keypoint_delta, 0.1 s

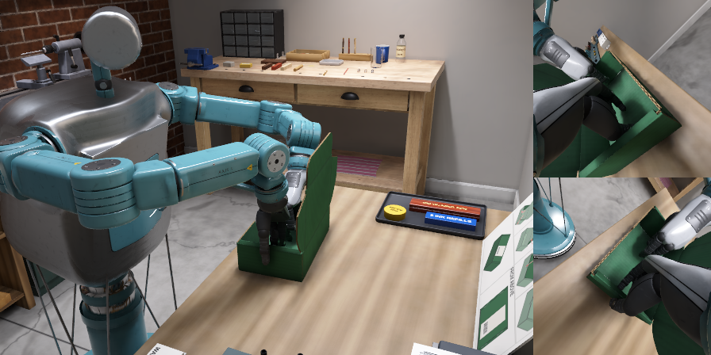R -14 525 805, -11 90 -42, 34 43 84, 10, tips 16 29 124, 16 65 125, 7 44 70. L 38 545 942, 9 100 -4, 35 1 94, 20, tips 15 -22 124, 15 -70 125, 6 -44 74. Base. Camera 563, -2 40 92, 100 4 0

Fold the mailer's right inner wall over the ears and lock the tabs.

R500501495504506511497496494t500511497i501489498m500500499 L502517501494501494497500503t502497500i500498500m500500499 B500500500
